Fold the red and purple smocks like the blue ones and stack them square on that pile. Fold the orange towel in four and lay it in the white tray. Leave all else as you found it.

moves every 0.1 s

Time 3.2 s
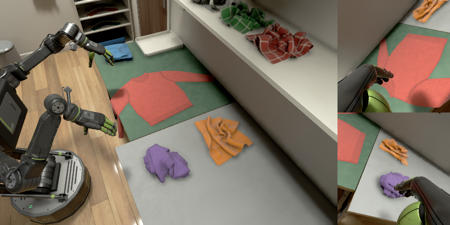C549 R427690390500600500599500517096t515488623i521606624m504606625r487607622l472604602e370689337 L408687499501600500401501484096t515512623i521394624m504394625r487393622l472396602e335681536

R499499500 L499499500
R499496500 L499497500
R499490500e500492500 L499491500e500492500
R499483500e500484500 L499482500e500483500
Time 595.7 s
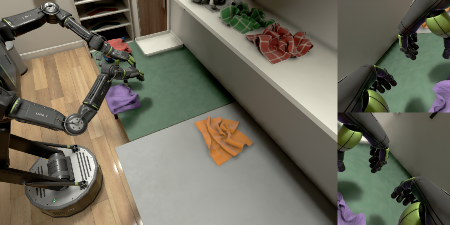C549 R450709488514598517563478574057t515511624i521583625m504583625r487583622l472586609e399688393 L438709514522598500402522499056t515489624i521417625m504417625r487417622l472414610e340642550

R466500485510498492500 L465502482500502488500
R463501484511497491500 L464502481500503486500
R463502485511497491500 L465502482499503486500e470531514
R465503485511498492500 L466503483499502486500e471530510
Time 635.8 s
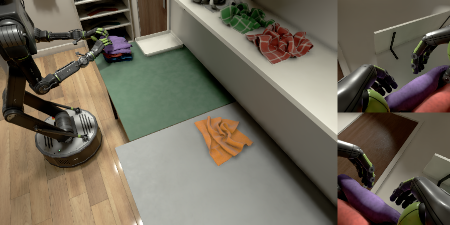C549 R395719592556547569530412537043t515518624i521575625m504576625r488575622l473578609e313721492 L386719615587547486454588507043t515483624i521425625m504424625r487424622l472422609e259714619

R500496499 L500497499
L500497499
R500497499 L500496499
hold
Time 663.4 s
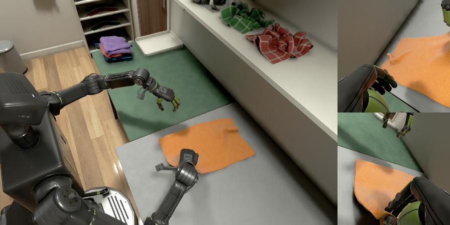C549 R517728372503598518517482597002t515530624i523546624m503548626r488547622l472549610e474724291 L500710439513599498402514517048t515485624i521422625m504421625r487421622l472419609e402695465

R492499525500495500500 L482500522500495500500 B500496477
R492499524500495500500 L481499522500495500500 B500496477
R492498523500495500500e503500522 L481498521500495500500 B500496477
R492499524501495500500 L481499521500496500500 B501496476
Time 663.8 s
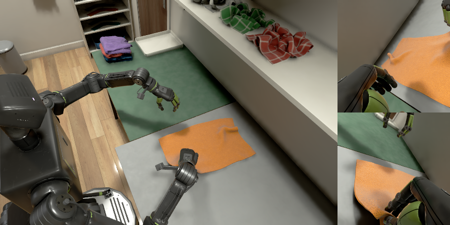C549 R517728372502599517517483597002t515530624i523546624m503548626r488547622l472549610e473724292 L500710440514599498402514517048t515485624i521422625m504421625r487421622l472419609e402694467

R492499526501495499500 L481499522500496500500 B501496475
R493499526500496499500 L481499522500495500500 B500496475
R492498525500496500500 L481499522500495500500 B500496476
R491498524500495500500 L480499522500495500500 B501496476
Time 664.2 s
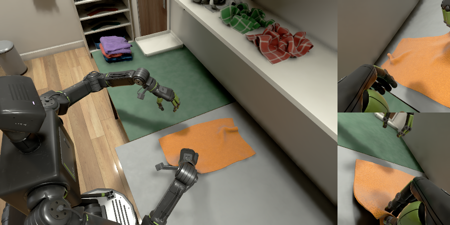C549 R517728373503598517517483597002t515530624i523546624m503548626r488547622l472549610e472723292 L500711440514599498403514517048t515485624i521422625m504421625r487421622l472419609e403694469

R492498525501495500500 L480499522500495501500 B501496475
R493500525501495500500 L481499521500495501500 B500496475
R492499525500495500500 L481498521500495500500 B500496475
R491498525500495500500 L480498521500495500500 B501496476
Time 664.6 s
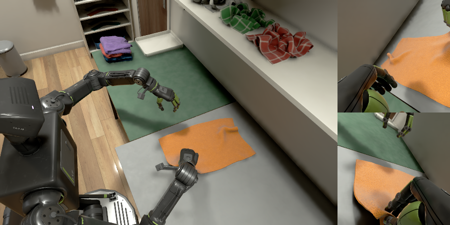C549 R517728373503598517517483597002t515530624i523546624m503548626r488547622l472549610e470721292 L500711439514599497402514517048t515485624i521422625m504421625r487421622l472419609e403692470

R492498525500495500500 L480499522500495500500 B501496476
R493499524500495500500 L481500522500495500500 B500496476
R492499524501495499500 L481498521500495500500 B500496476
R492499523501496499500 L481498520500495500500 B501496476
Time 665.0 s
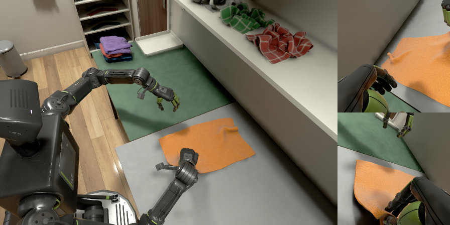C549 R517728373503598517516482597002t515530624i523546624m503548626r488547622l472549610e469719292 L500711440514599497402514517048t515485624i521422625m504421625r487421622l472419609e402689472

R492499523500496500500 L481499521500495500500 B501496476
R493499523500495500500 L482499520500496501500 B500496477
R493499523501495500500 L482498520500496500500 B500496477
R492499523501496500500 L482498520501495500500 B500497477
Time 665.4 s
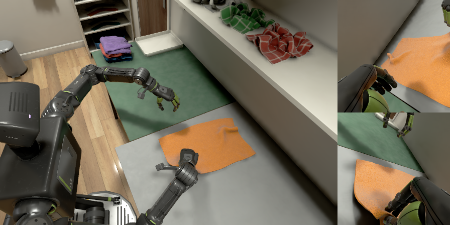C549 R517728373503598517517482597002t515530624i523546624m503548626r488547622l472549610e467717292 L500711440514599497402514517048t515485624i521422625m504421625r487421622l472419609e401683472

R493498522500496500500 L482499519500495500500 B501497478
R493498521500496500500 L483499519500496500500 B501497479
R493499521500496500500 L484498518500496500500 B500496480
R493499520500496499500 L484498517500496500500 B500496480
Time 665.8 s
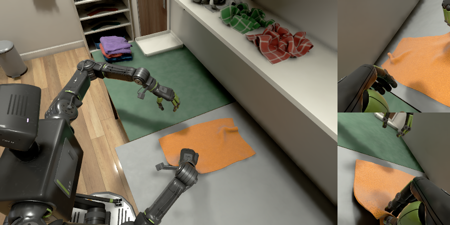C549 R517728373502599517517483597002t515530624i523546624m503548626r488547622l472549610e465715293 L500711440514599497402514517048t515485624i521422625m504421625r487421622l472419609e399675472

R493498519501496499500 L483498516500496500500 B501497480
R494499518501496500500 L485499516500496500500 B501497481
R495499518500496500500 L486499517500496500500 B500497482
R494498518500497500500 L486498515500497500500 B500497483
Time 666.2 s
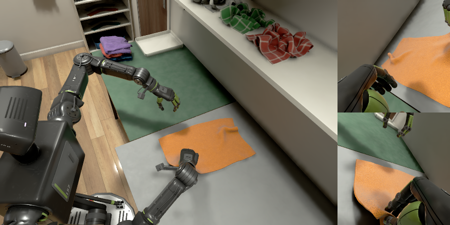C549 R518728373503598517517483597002t515530624i523546624m503548626r488547622l472549610e464713293 L500711440514599497402514517048t515485624i521422625m504421625r487421622l472419609e398665471

R493498516500497500500 L486498514500497500500 B500497483
R494499515500497500500 L487498514500497500500 B500498484
R495499515501497499500 L488499513500497500500 B500498485
R495499514500497499500 L488499513500497500500 B501498486
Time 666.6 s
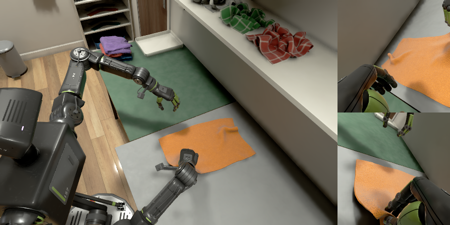C549 R517728372503598517517482597002t515530624i523546624m503548626r488547622l472549610e462711293 L500711439514599497403514517048t515485624i521422625m504421625r487421622l472419609e398656468

R495498513500497500500 L489499511501497500500 B501498487
R496498511500498500500 L490498510501497500500 B500498488
R496499511500498500500 L490498509500498500500 B500498488
R495499510500498500500 L490498508500498500500 B500498489
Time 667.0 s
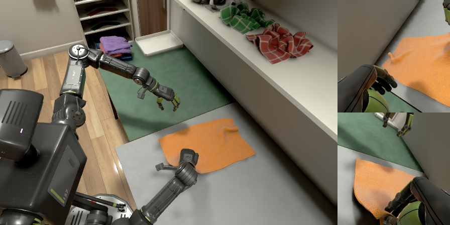C549 R517728372503599517517483597002t515530624i523546624m503548626r488547622l472549610e461709294 L500711439514599498402514517048t515485624i521422625m504421625r487421622l472419609e398651465

R496499509501498500500 L492498508500498500500 B500498490
R497498508501498500500 L493499507500498500500 B500498492
R497498507 L494499506 B500499493
R497498506500499500500 L494499505500499500500 B500499494
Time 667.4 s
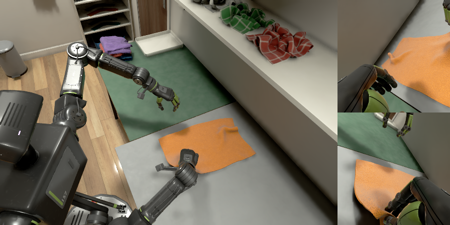C549 R517728372503598517517482597002t515530624i523546624m503548626r488547622l472549610e460707294 L500711439514599498402514517048t515485624i521422625m504421625r487421622l472419609e399648463

R498499505 L495498505 B500499494
R498498504500499499500 L496498503500499500500 B500499495
R498499502 L497499501 B500500496
R498499501500499500500 L497499500
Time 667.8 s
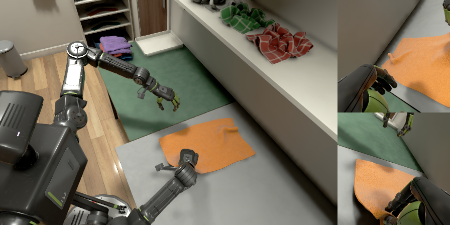C549 R517728372504598517517482597002t515530624i523546624m503548626r488547622l472549610e459707294 L500711439514599497403514517048t515485624i521422625m504421625r487421622l472419609e399646462

R498499501 L498498501
hold
L499499499500499500500
hold
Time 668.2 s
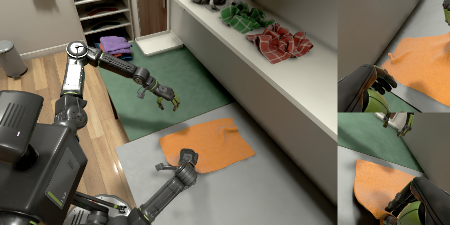C549 R517728373503598517517483597002t515530624i523546624m503548626r488547622l472549610e459706295 L500711440513599497402514517048t515485624i521422625m504421625r487421622l472419609e399646462

hold
hold
R494499497 L503499494500502500500
R487500495e498508489 L508499489500503500500
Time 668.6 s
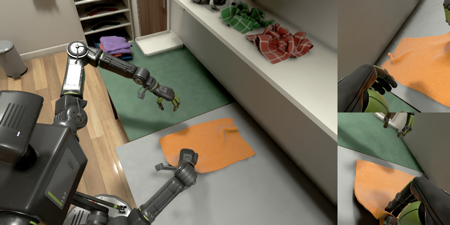C549 R516728372503598517517483597002t515530624i523546624m503548626r488547622l472549610e459707294 L500711439513599497403514518048t515485624i521422625m504421625r487421622l472419609e400647463

R481502492500499500500e498510481 L512499483500505501500
R475503490e497512477 L516499478501507501500
R473503490500498500500e496511476 L518500476501507501500
R474502490e497508477 L518500477500506501500
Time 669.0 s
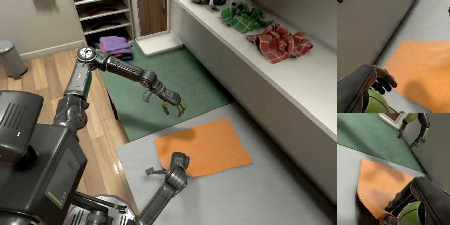C549 R507729369504598517515483597002t515530624i523546624m503548626r488547622l472549610e457712284 L507711430512599497404512527048t515485624i521422625m504421625r487421622l472419609e408656465

R474502490500498501500e497506477 L517500478500506500500
R474502490e495507481 L517500478500507500500
R474501491500498501500e493509485 L517499477501506501500
R475501491 L518499477501506501500
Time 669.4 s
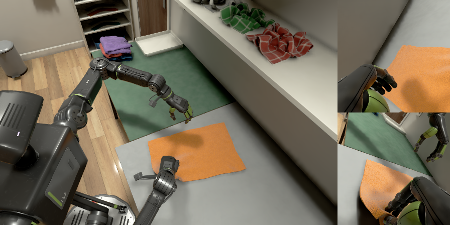C549 R496731365503599517513483598002t515530624i523546624m503548626r488547622l472549610e455716275 L515711421510599496407511536048t515485624i521422625m504421625r487421622l472419609e420671464

R476501490500498500500 L518500478500506500500
R476500490 L517502478500505500500
R476500491500498501500 L517503478501505500500
R476500491500498501500 L517504478501505501500
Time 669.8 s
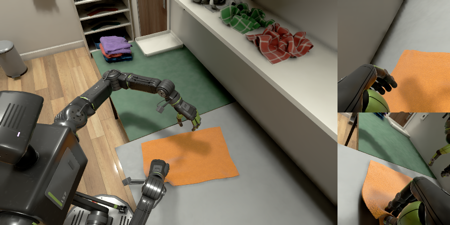C549 R485731361502599517511483598002t516530624i523546624m503548626r488547622l472549610e451720269 L524713412509600496410510543048t515485624i521422625m504421625r487421622l472419609e433683459

R476500491500498500500 L517505478501505501500
R476500491500498500500 L517507478501505500500
R477500492500498500500 L517508479500504500500
R478500492500498500500 L517508480500504500500
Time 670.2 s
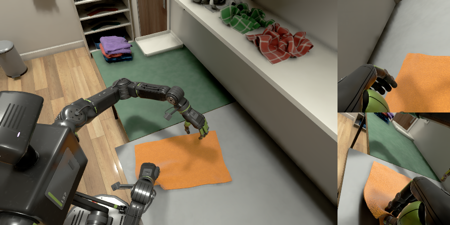C549 R475732357502598517508483598002t516530624i523546624m503548626r488547622l472549610e447723264 L532716403507600496413508550048t515485624i521422625m504421625r487421622l472419609e444691452

R480500493500498501500 L515508482501504500500
R482499493500498501500 L512507484501503500500
R486499495 L509505488500502500500
R491499496500499500500 L506503491500501500500
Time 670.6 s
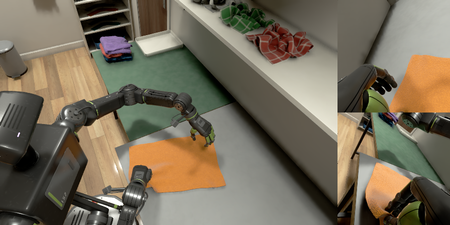C549 R468732355501598517506483598002t516530624i523546624m503548626r488547622l472549610e445725261 L538720396506600496416507554048t515485624i521422625m504421625r487421622l472419609e451694445

R495499498 L503501495
L500499498
hold
hold
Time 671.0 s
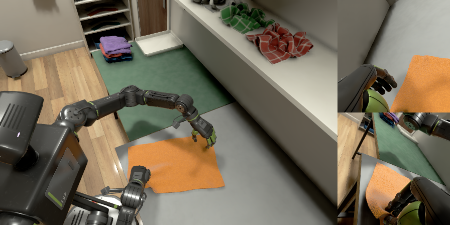C549 R467732354501599517505483598002t516530624i523546624m503548626r488547622l472549610e444725261 L539720395506600496416507554048t515485624i521422625m504421625r487421622l472419609e452695444

hold
hold
R499499498 L499498498
hold
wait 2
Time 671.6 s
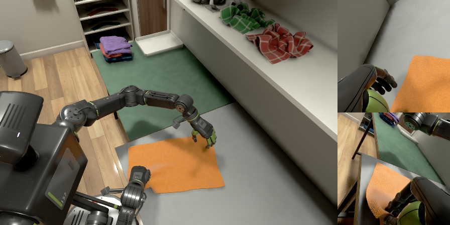C549 R467732354501599517505483598002t516530624i523546624m503548626r488547622l472549610e444725261 L539720395506600496416507554048t515485624i521422625m504421625r487421622l472419609e453695444

L501499493500501500500
L504501486500502500500
R500499499 L507503480501503500500
L508504476501504501500
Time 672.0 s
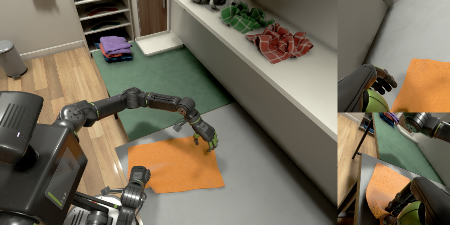C549 R467732354501599517505483598002t516530624i523546624m503548626r488547622l472549610e444725261 L541721390505600496418506556048t515485624i521422625m504421625r487421622l472419609e456696441

R501500499 L509505474501504501500
R501500499 L509506475501503500500
R501501499499500500500 L508508476500504500500
R502501499 L508509476500504500500
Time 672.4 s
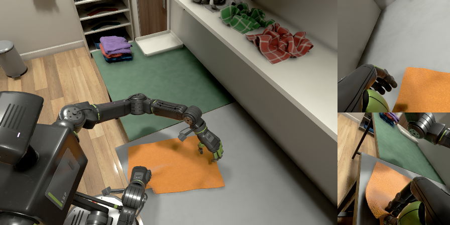C549 R468733354501599517505483598002t516530624i523546624m503548626r488547622l472549610e444725261 L545725379504600497421505561048t515485624i521422625m504421625r487421622l472419609e462698432

R502501500 L509509477501504500500
R502501500 L509510477501504501500
R503501499499500500500 L508511478501504501500
R503502499 L507512479501504500500
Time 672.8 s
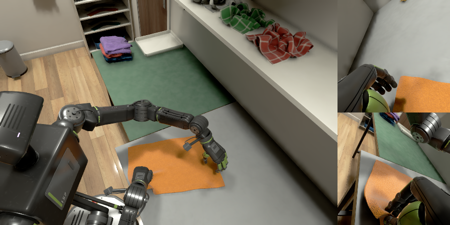C549 R469734354500599516505484599002t516530624i523546624m503548626r488547622l472549610e445725261 L549730369502600498425503566048t515485624i521422625m504421625r487421622l472419609e468699423

R503502500499500499500 L506512482501504500500
R503502500 L505512485500504500500
R503502499499500500500 L504509488500503500500
R502501499 L502506492
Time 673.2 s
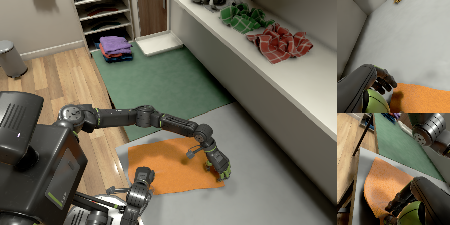C549 R471735354501599514505486599002t516530624i523546624m503548626r488547622l472549610e446724262 L552736362501600498429502570048t515485624i521422625m504421625r487421622l472419609e471700417

L501502496
hold
hold
L499502499
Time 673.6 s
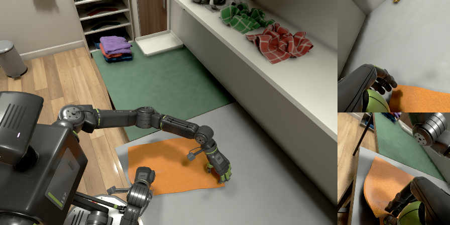C549 R471735354501599514505486599002t516530624i523546624m503548626r488547622l472549610e446724262 L553737361501600499429502570048t515485624i521422625m504421625r487421622l472419609e471701416

L499506500
L499510500
L500512500
L499513499
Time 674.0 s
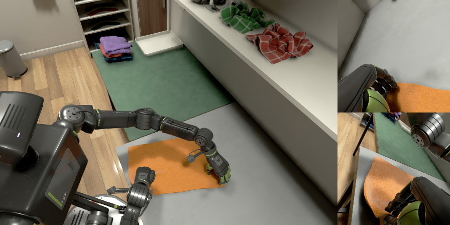C549 R471735354501599514505486599002t516530624i523546624m503548626r488547622l472549610e446724262 L553742362501600498429502570048t515485624i521422625m504421625r487421622l472419609e471702415

L499510499
L499507500
L499505500
L499503500
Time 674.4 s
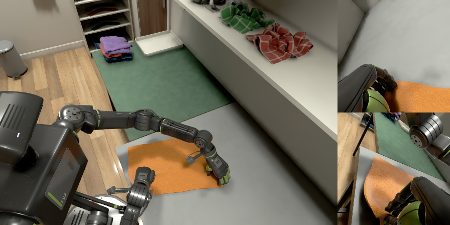C549 R471735354501599514505486599002t516530624i523546624m503548626r488547622l472549610e446724262 L553744361501600498429502570048t515485624i521422625m504422625r487421622l472419609e470704415

hold
Lm500500501
hold
Lt500495500i500504500m500504500r500505500l500506500
Lm500505500
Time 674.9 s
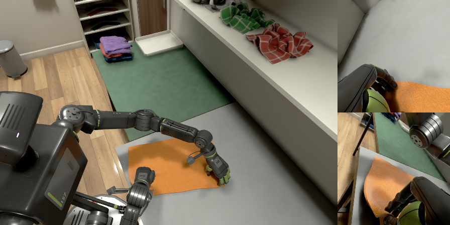C549 R471735354501599514505486599002t516530624i523546624m503548626r488547622l472549610e446724262 L553744362501600498429502570045t515484624i521424625m504423625r487423622l472422609e470704414

Li500504500m500505500r500505500l500505500
Lt500496500i500504500m500505500r500505500l500505500
Lt500496500i500504500m500505500r500505500l500505500
Lt500496500i500504500m500505500r500505500l500505500
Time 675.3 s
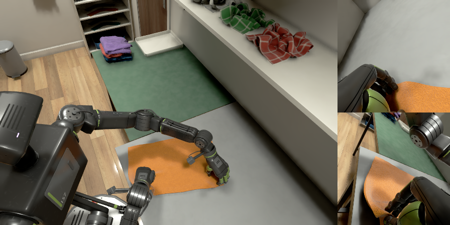C549 R471735354501599514505486599002t516530624i523546624m503548626r488547622l472549610e446724262 L553744362501600498429502570037t515481624i521428625m504430625r487430622l472429609e470704414

Lt500495500i500504500m500504500r500505500l500505500
Lt500495500i500504500m500504500r500505500l500505500
Lt500495500i500504500m500504500r500505500l500505500
Lt500494500i500504500m500504500r500505500l501505500
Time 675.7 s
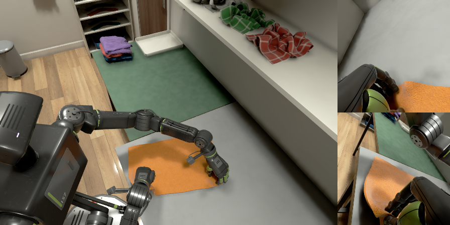C549 R471735354501599514505486599002t516530624i523546624m503548626r488547622l472549610e446724262 L553744362501600498429502570028t515477625i521433625m504435625r487436622l472435609e470704414

Lt500494500i500504500m500504500r500505500l501505500
Lt500494499i500504500m500504500r500506500l500505500
Lt500493499i500504500m500504500r500506500l500505500
Lt500494500i500505500m500504500r500506500l500505500
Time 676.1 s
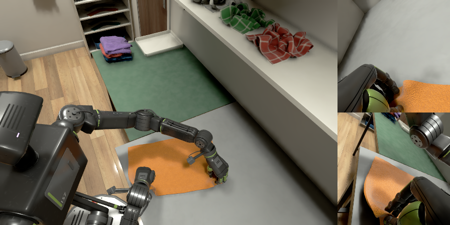C549 R471735354501599514505486599002t516530624i523546624m503548626r488547622l472549610e446724262 L553744362501600498429502570018t515471624i521438625m504439625r487443622l472441609e470704414

Li500505500m500504500r500506500l500505500
Lt500495500i500505500m500504500r500506500l500505500
Lt500494500i500505500m500504501r500506500l500505500
Lt501493500i500505500m500504501r501506500l500505500
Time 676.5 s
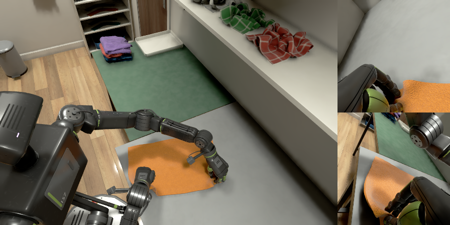C549 R471735354501599514505486599002t516530624i523546624m503548626r488547622l472549610e446724262 L553744362502600498429502570008t514467625i521443626m504444625r487450622l472448609e470704414

Lt501493500i500506500m500505500l500504500
Lt501492500i500506500m500506500
Lt500492499i500507499m500505500
Lt500492499i500507498m500506500
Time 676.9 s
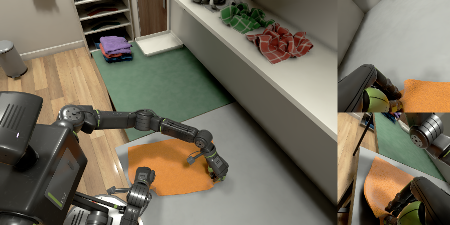C549 R471735354501599514505486599002t516530624i523546624m503548626r488547622l472549610e446724262 L553744362502600498429502570001t515464626i521448626m504449626r488453622l472451609e470704414

Lt501485495i499508497m500504498
Lt502475491i499513495m500506496
Lt504467486i498516493m501508495
hold
hold
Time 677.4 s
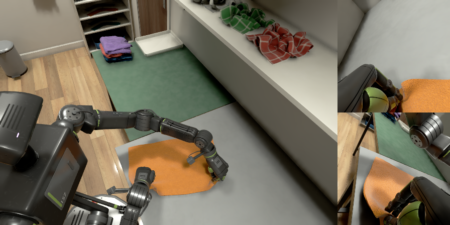C549 R471735354501599514505486599002t516530624i523546624m503548626r488547622l472549610e446724262 L553744362502600498429502570000t514451622i523454624m504452625r488453622l472451609e470704414

Lt504480490
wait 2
L498502500t503486493i496507497m500503498r499496500l499497501
L498501500t501507501i498491502m499487502r498482502l497486503
L498499500500500500500t501532503i499471502m499470501r498469502l498472502
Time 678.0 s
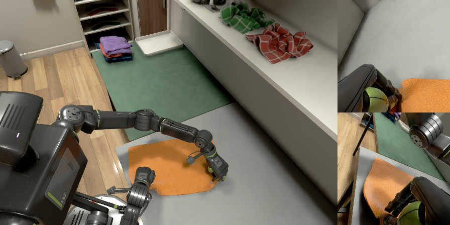C549 R471735354501599514505486599002t516530624i523546624m503548626r488547622l472549610e446724262 L553744362501600498429502570000t512451621i522451625m503446625r486443623l470442612e470704415

L499498500t502541503i500463501m500466501r500471500l502472500e500497503
L498497500500500499500t504542501i499463498m501472499r502483498l503478498
L498496500t502529497i498474495m502482498r502490498l502488498
L498494499499500499500t501519496i499487496m501493498r501493499l501493498
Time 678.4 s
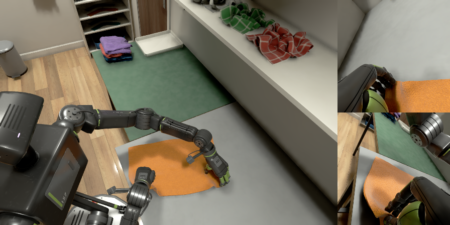C549 R472735354501599514505486599002t516530624i523546624m503548626r488547622l472549610e446724262 L553743362502600498429503570073t516499623i520409623m505411625r488418622l472414610e470703416

L498493499t501503499i500501500m500501500
L498495499t499489502i501510503r500502500l500502499
L498496499499500500500t499476502i500515502m499505501
L498495500t499494501i500502501m500502501r500499500l500499500
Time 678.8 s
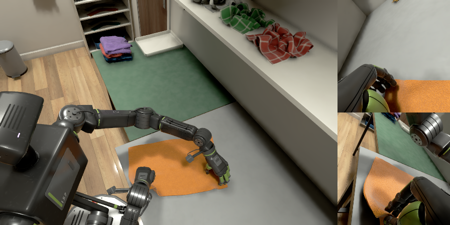C549 R471735354501599514505486599002t516530624i523546624m503548626r488547622l472549610e446724262 L552742362503600497429505570054t515486624i521420625m504414625r488418622l472415609e470703417

L498496500500500499500t500493500i500503500m500504500r499500500l500502500
L498496500500500499500t500506500i500495500m500499500r500497500l501498500
L497496500499500499500m500499500r500498500l500498500
L497496500l500498500
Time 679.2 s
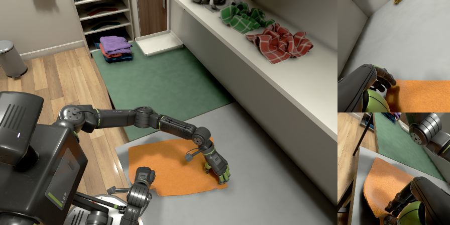C549 R471735354501599514505486599002t516530624i523546624m503548626r488547622l472549610e446724262 L552740362504600496429506570060t515490625i521415625m504415625r488414622l472412609e469703418

L496497500l500499500
L496497500
L497497501
L497497501
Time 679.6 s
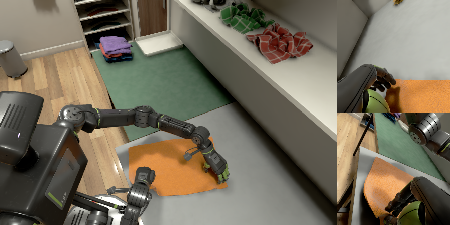C549 R471735354501599514505486599002t516530624i523546624m503548626r488547622l472549610e446724262 L551740363504600496429506570061t515491624i521415625m504414625r488414622l472412609e468703419

L497498500499500499500
hold
L499498499500500500500
hold
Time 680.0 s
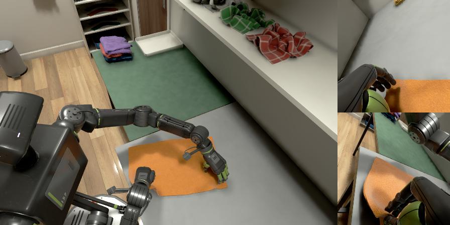C549 R471735354501599514505486599002t516530624i523546624m503548626r488547622l472549610e446724262 L551739363505600495429507570062t515491624i521415625m504414625r488414622l472412609e468703420

L499499499
hold
hold
R501500499 L502499499t500504500i500496500m500496500r500496500l500498500
R503501499 L505500499501500501500
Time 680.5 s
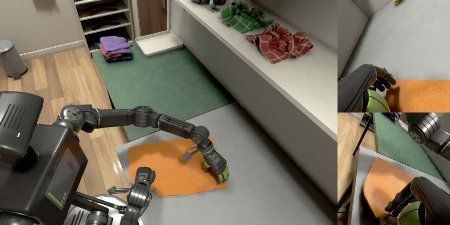C549 R472735354501599514505486599002t516530624i523546624m503548626r488547622l472549610e446724262 L551740363505600495429507570065t515493625i521413625m504412625r488412622l472411609e468703420

R505502500 L506501499t500504500l500498499
R505502500 L506503499502500501500l500498499
R505502500 L504504499
R505501500 L501505499l500501501
